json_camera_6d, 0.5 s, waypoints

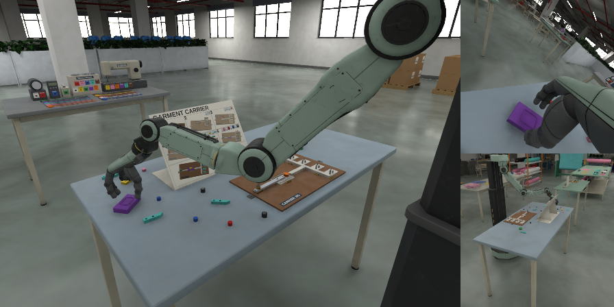R -355 136 925, 0 92 40, -98 -7 18, 61, tips 19 16 149, 31 97 150, 8 97 150, -13 48 79. Base. Camera 1387, 0 -92 -40
{"arm": {"position": [-0.355, 0.136, 0.925], "rotation": [-0.193, 0.388, -0.901, -0.981, -0.075, 0.178], "gripper": 0.061, "thumb": [0.019, 0.016, 0.149], "index": [0.031, 0.097, 0.150], "middle": [0.008, 0.097, 0.150], "ring": [-0.013, 0.048, 0.079]}, "base": [0.000, 0.000, 0.000]}

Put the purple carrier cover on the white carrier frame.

{"arm": {"position": [-0.357, 0.162, 0.931], "rotation": [-0.193, 0.389, -0.901, -0.981, -0.076, 0.178], "gripper": 0.064, "thumb": [0.019, 0.015, 0.149], "index": [0.031, 0.097, 0.150], "middle": [0.008, 0.098, 0.150], "ring": [-0.013, 0.048, 0.079]}, "base": [0.000, 0.000, 0.001]}
